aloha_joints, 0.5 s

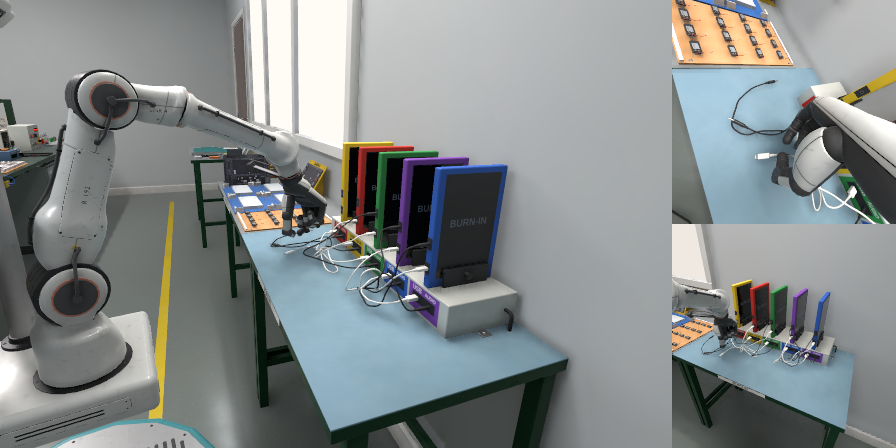R joints -15 11 100 -4 49 -32, 613 194 58, -14 -8 -99, 86 48 -17, 6, tips 24 47 155, 25 87 157, 9 61 106, -14 57 94, -30 55 85. Torso joints 272. Base. Camera 187 -812 452, 47 83 -30, 88 -48 2
[-0.268, 0.193, 1.751, -0.065, 0.856, -0.558, 0.05, 0.024, 0.047, 0.155, 0.025, 0.087, 0.157, 0.009, 0.061, 0.106, -0.014, 0.057, 0.094, -0.030, 0.055, 0.085, 0.272, 0.000, 0.000, 0.000]

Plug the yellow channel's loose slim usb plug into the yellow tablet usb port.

[-0.241, 0.241, 1.735, 0.082, 0.905, -1.041, 0.05, 0.024, 0.047, 0.155, 0.025, 0.087, 0.157, 0.008, 0.062, 0.105, -0.014, 0.057, 0.094, -0.030, 0.056, 0.084, 0.272, 0.000, 0.000, 0.000]
